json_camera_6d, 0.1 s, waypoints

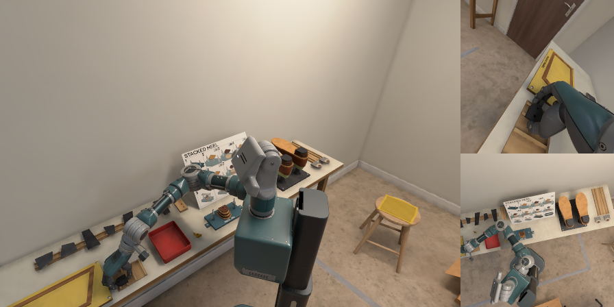R -415 483 949, -1 85 53, -78 33 -53, 37, tips 15 19 124, 24 70 126, 6 72 125, -10 41 66, -21 39 59. Base. Camera 937, 1 -85 -53
{"arm": {"position": [-0.415, 0.483, 0.949], "rotation": [0.628, 0.419, -0.655, -0.778, 0.331, -0.534], "gripper": 0.037, "thumb": [0.015, 0.019, 0.124], "index": [0.024, 0.070, 0.126], "middle": [0.006, 0.072, 0.125], "ring": [-0.010, 0.041, 0.066], "little": [-0.021, 0.039, 0.059]}, "base": [0.000, 0.000, 0.000]}

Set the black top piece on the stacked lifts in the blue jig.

{"arm": {"position": [-0.415, 0.477, 0.945], "rotation": [0.622, 0.423, -0.659, -0.783, 0.327, -0.528], "gripper": 0.020, "thumb": [0.016, 0.029, 0.123], "index": [0.023, 0.067, 0.125], "middle": [0.006, 0.068, 0.124], "ring": [-0.010, 0.041, 0.062], "little": [-0.020, 0.039, 0.056]}, "base": [0.000, 0.001, 0.000]}
